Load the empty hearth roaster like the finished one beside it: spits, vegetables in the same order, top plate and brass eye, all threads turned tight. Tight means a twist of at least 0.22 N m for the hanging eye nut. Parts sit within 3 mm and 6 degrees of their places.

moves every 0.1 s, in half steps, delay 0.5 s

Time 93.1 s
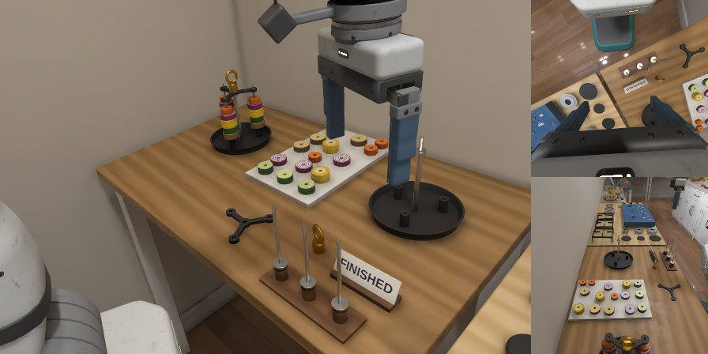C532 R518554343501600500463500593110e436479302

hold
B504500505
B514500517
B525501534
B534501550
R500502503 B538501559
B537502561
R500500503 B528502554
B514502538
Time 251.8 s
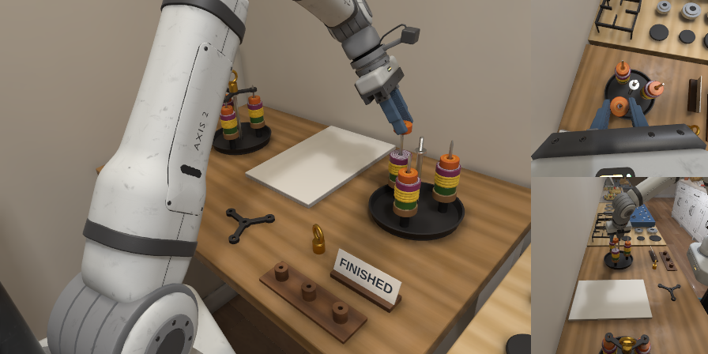C532 R556589425543587475449500414032e486502366

R499510499500500500511
R500504500
hold
R500500500
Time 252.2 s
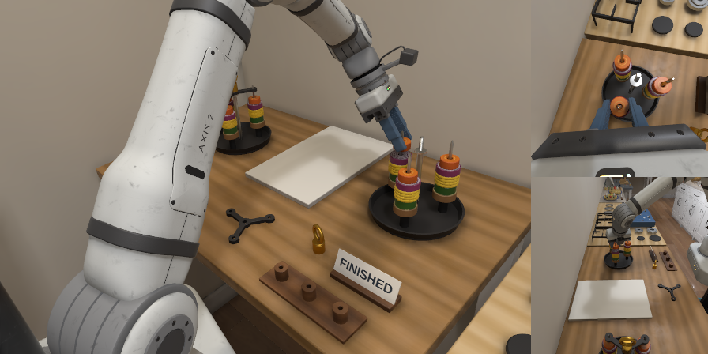C532 R556598425543587475449500414032e488505368

hold
hold
hold
hold
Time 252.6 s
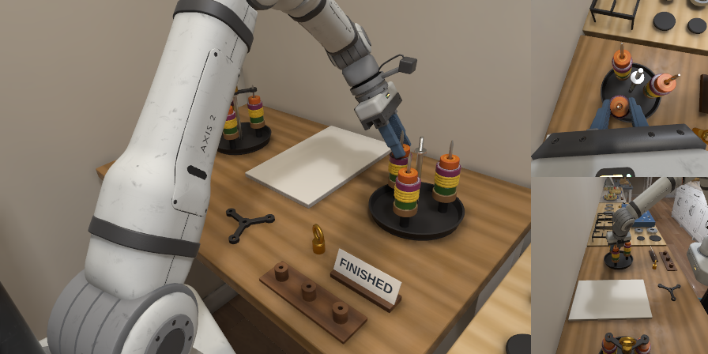C532 R556601425543587475449500414033e488505369

R489482506
R472466512
R444466512501502501500
R420480509503504506500
R395508502507510513500
R380532493512514517496
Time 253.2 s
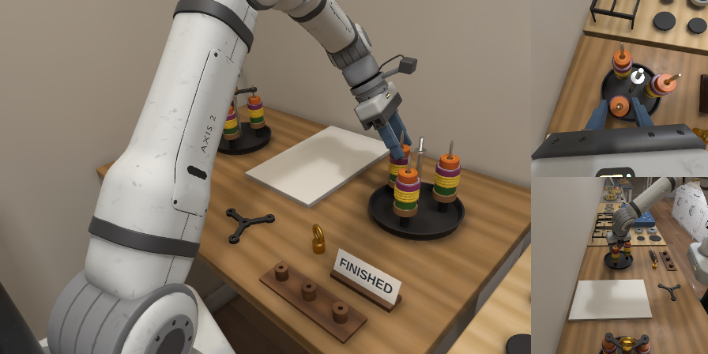C532 R556601425543587475449500414043e488506369

R372548489515518519500
R371548490516520521500
R371548490516520524500
R371546490517518522496
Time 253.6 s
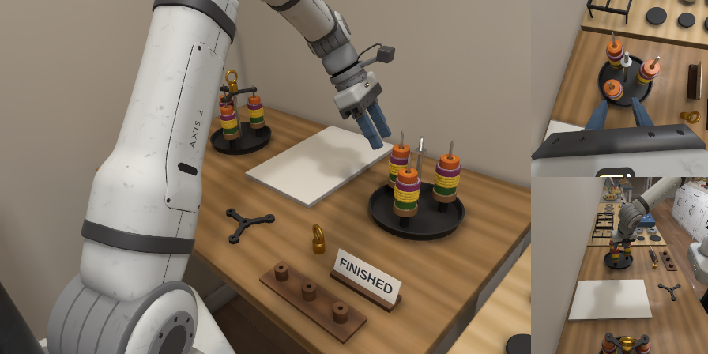C532 R540596427539589476446501416043e481501367

R371544490519518521500
R370540491519520521496
R368538493519520521500
R373534491519518518500
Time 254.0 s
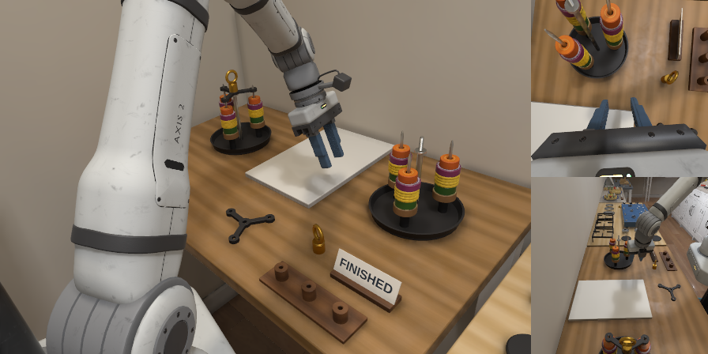C532 R514606425523596482436501423039e473497364

R387532491514514514500
R407528493510508510500
R439530497506504506500
R469530498
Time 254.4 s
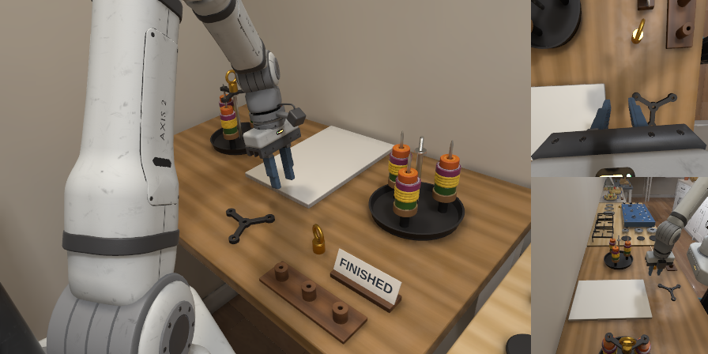C532 R491613424510599491427501432031e467494362

R490520499
R499508499
hold
hold
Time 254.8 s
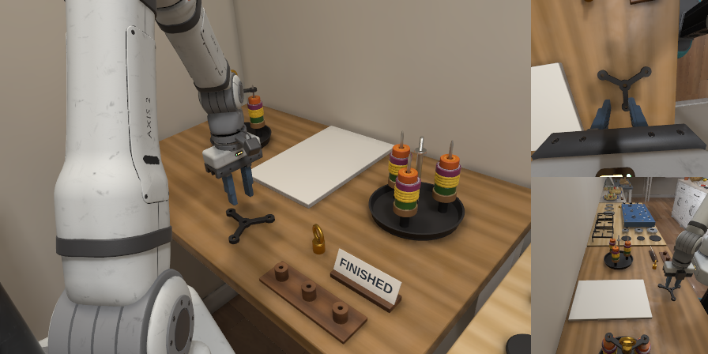C532 R469620422501600500422501438031e460492360

hold
hold
R500500500
hold
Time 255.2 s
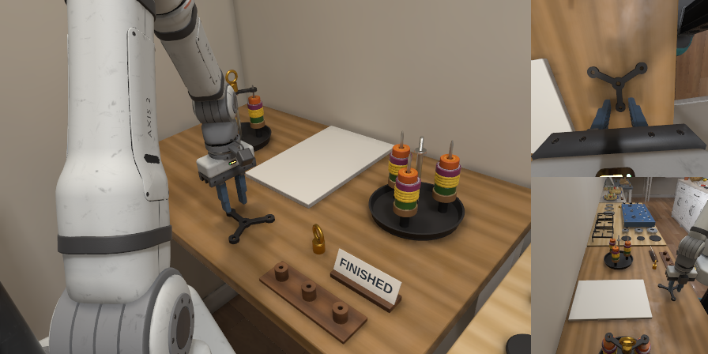C532 R467623422501600501421501438031e459493362

hold
R500518500
R500534500
R500540500
R500530500500500500469
R499518499
R500508500
hold
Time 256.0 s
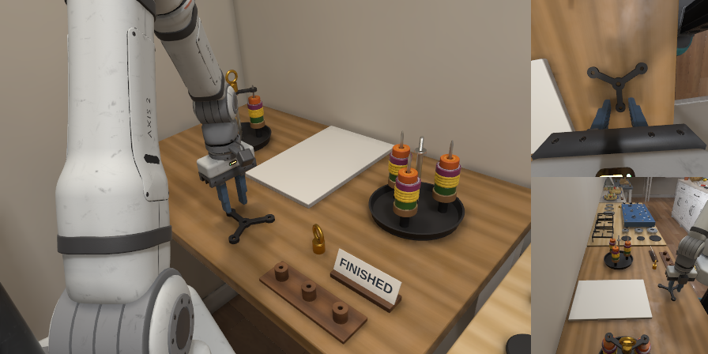C532 R467625422501600501422501438031e459495365

R500500500
hold
hold
hold
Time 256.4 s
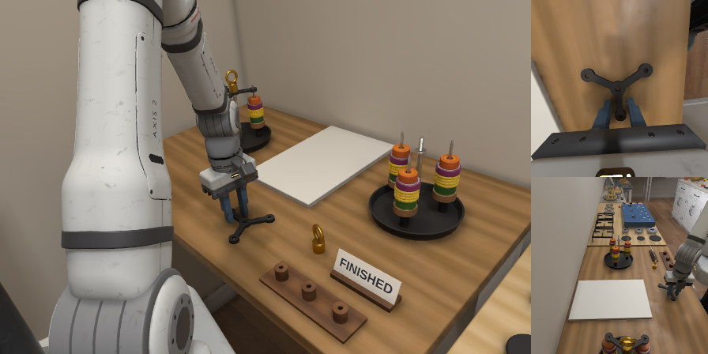C532 R467631422501600500421501438023e460497368

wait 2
R500478500
R506456500
R528432499500502500500
R554418499500504500500
R578410500499506501500
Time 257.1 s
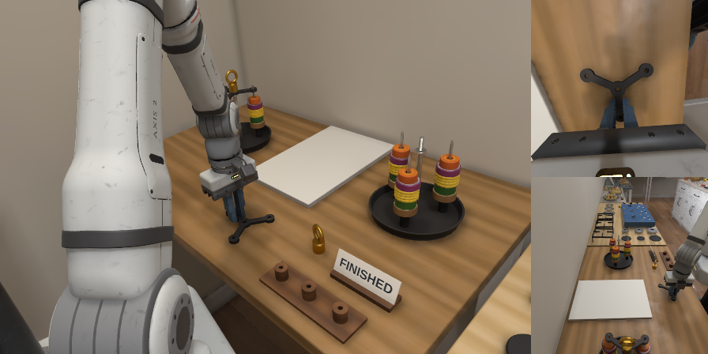C532 R467631422501600501422501438011e460497368

R590408498500510500500
R599412498500512500500
R602416498499512499500
R607422498499512499500
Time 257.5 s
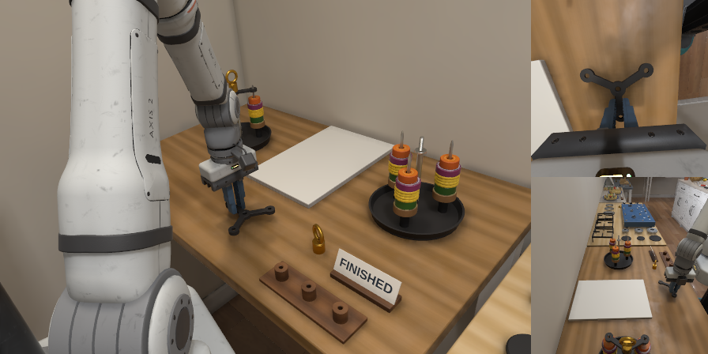C532 R469623422501600501421501438011e460493362

R613430498499512499500
R617438496500514500500
R622446497500514500500
R624456497499512499500
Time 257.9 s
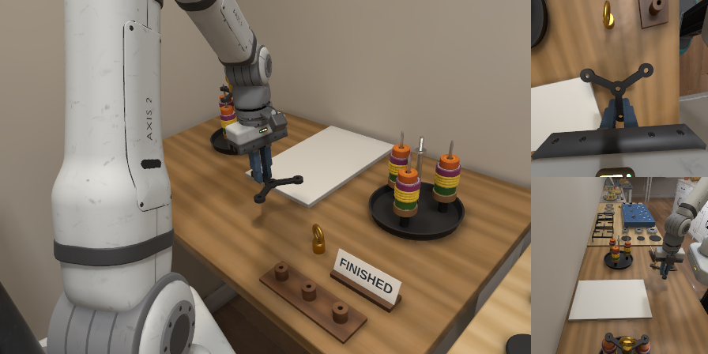C532 R486605422500600501418500443011e465488351

R627464497499512499500
R629474499500512497500
R627482497501512499500
R615492499
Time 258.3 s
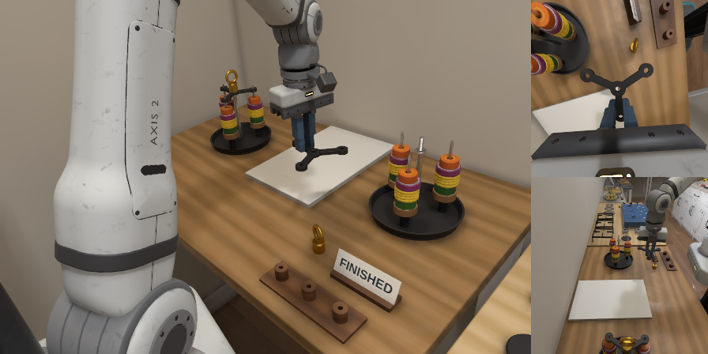C532 R509590421500600501413500451011e472488347

R596500498500504500500
R565512499
R535518498499502499500
R511514500
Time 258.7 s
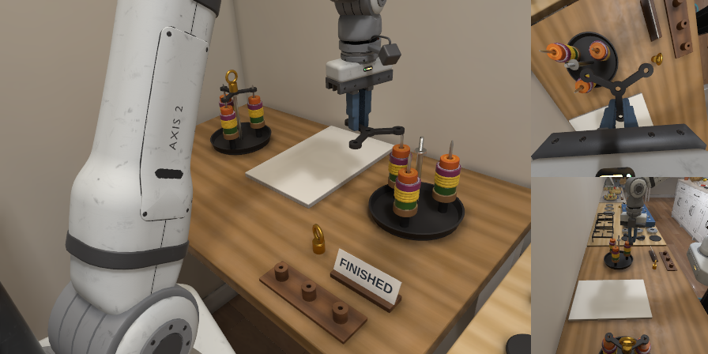C532 R535582420500600500409500459011e482492350

hold
hold
hold
R500498500
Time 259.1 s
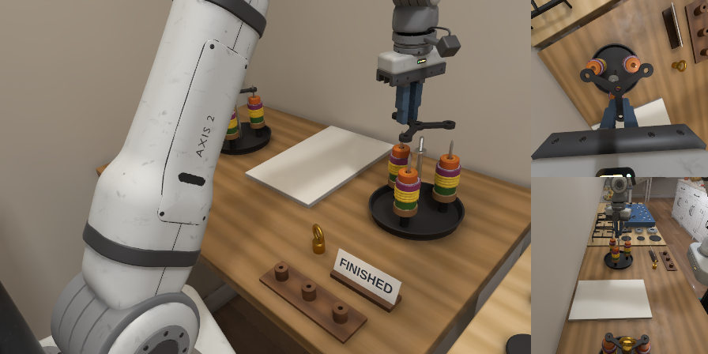C532 R555582419499600500407500462011e494498354

hold
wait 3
R499502499
R499506499
R500508500
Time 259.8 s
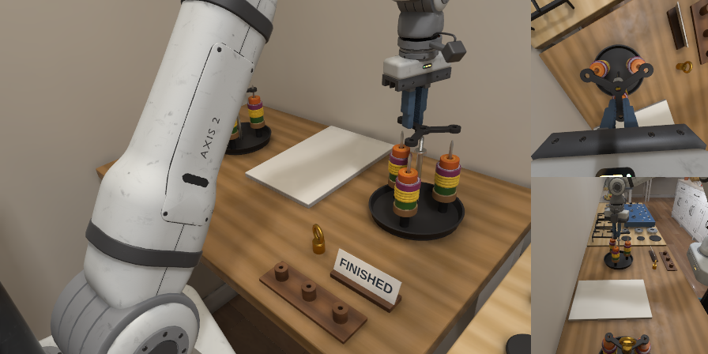C532 R557584419500600500407500463011e495500355

R500508500
R500510500
R499510499
R499510499
R500508500
R500508500
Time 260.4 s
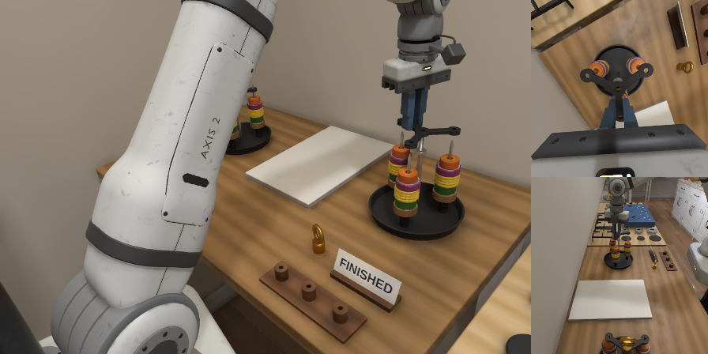C532 R557586419500600500407500463011e495500355

R500510500
R499510499
R500510500
R500508500
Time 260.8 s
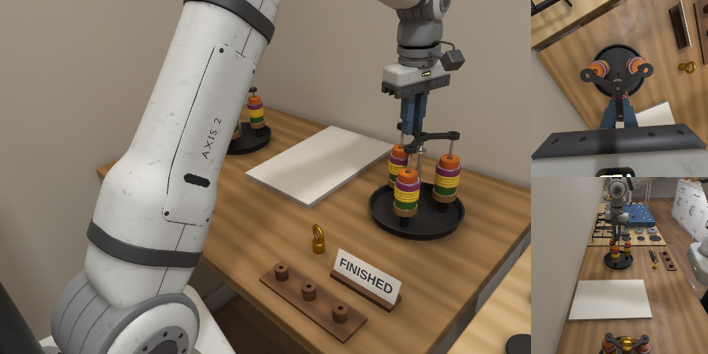C532 R557588419500600500407500463011e496500355

R500510500
R499510499
R499510499
R500508500500500500512
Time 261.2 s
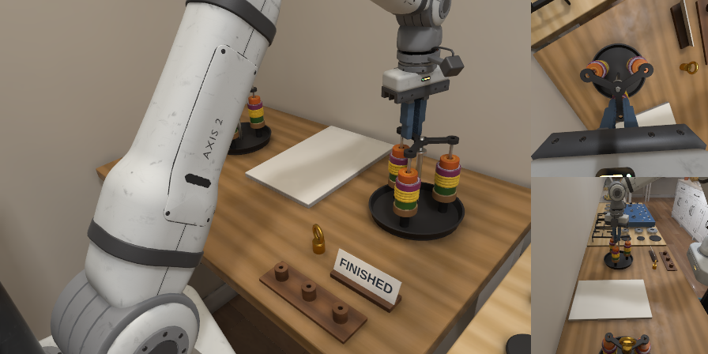C532 R557590419500600500407500463011e496501356

R500504500
hold
hold
hold
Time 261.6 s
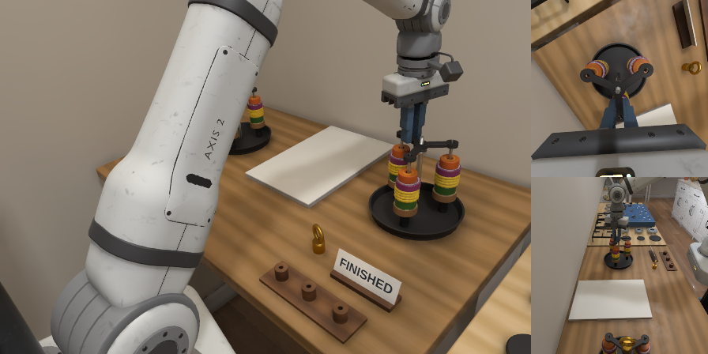C532 R557592419500600500407500463011e496501357

hold
R500480500
R499460499
R487448490
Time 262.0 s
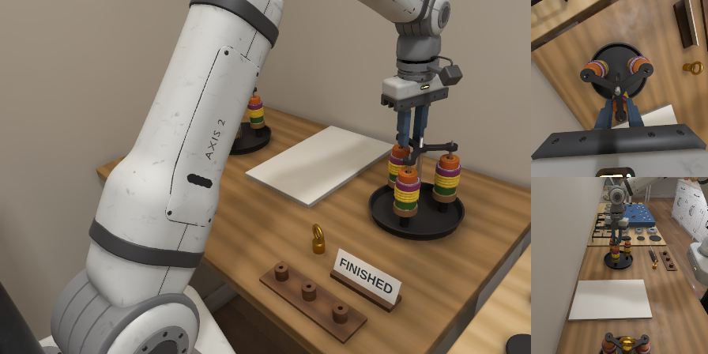C532 R557593419500600500407500463023e497501357

R470450482500500500519
R443466467
R420490454
R406524445
R404552444500500500500
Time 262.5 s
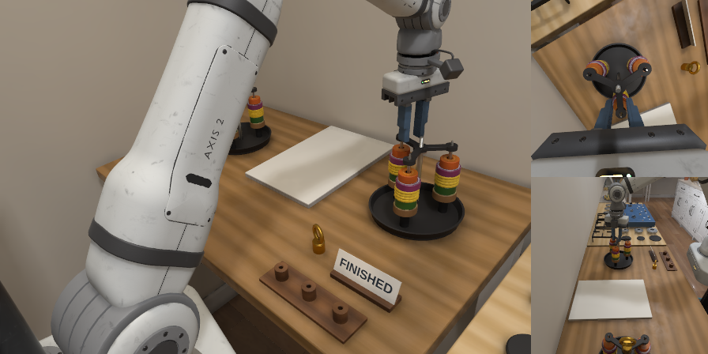C532 R557589419500600500407500463023e496500356

R404568444
R406570445
R408570445
R411570448
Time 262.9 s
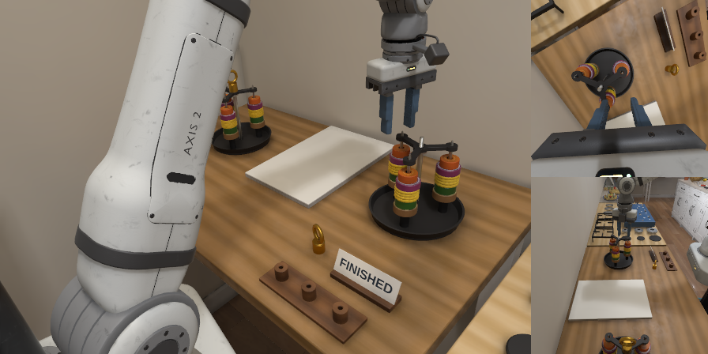C532 R547583413500600500407500463042e487493349

R423564454501502501500
R436556463
R461546477
R480536489
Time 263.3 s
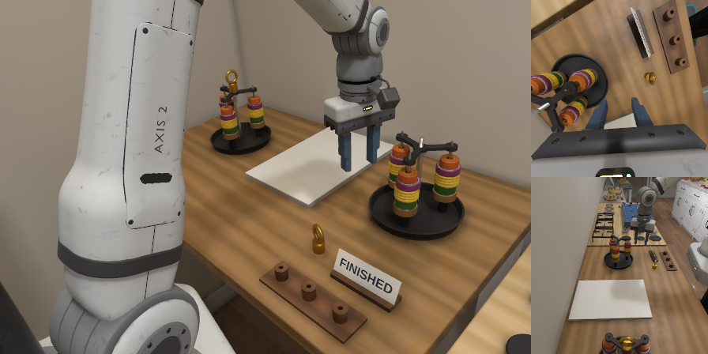C532 R527595402501600500407501463042e477487341

R494520497
R499506499
hold
hold
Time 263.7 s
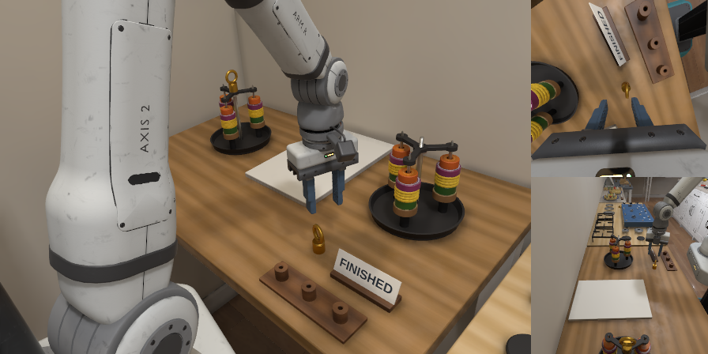C532 R511609393501600501407501464042e472485338

hold
hold
R500500500
hold
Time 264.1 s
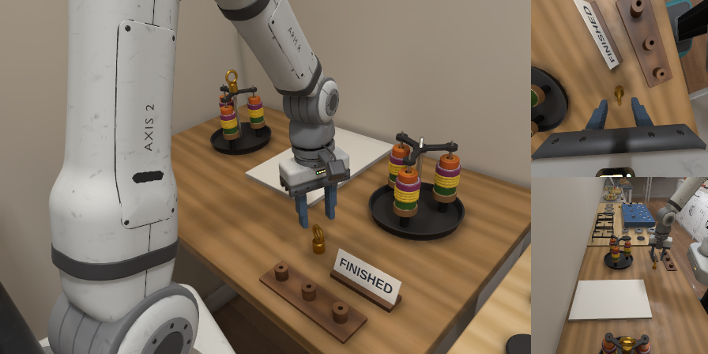C532 R508614392500600501407500464042e473485340

hold
R500520500
R500542500
R500560500
R500562500
R500552500
R501536501500500500460
R500518500500500500460
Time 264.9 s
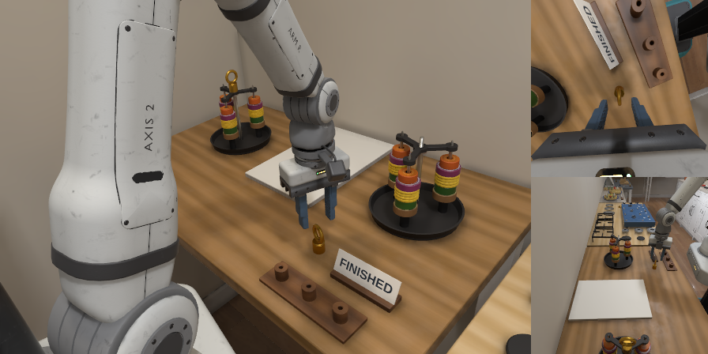C532 R508615391500600501407501464042e474486341

R500508500500500500460
R500502500501500499465
hold
hold
